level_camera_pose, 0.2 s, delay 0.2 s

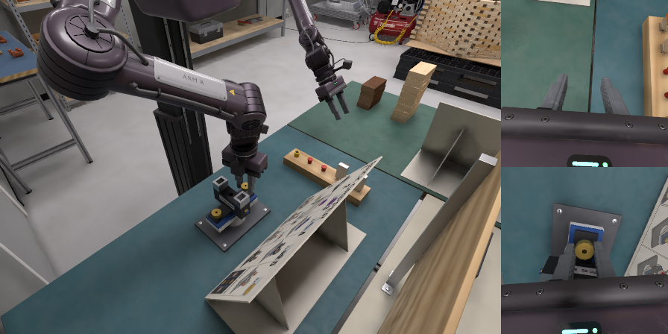R -23 556 518, 0 100 0, 88 0 -48, 25. L 318 519 828, 46 77 -45, -69 0 -72, 46. Base. Camera 1455, -1 68 73, 100 2 0
R494639380500600500588500452025 L580630457546577455431500428046 B500500500

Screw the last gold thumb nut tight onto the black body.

R494641379500600500588500452000 L580630457546577455431499428046
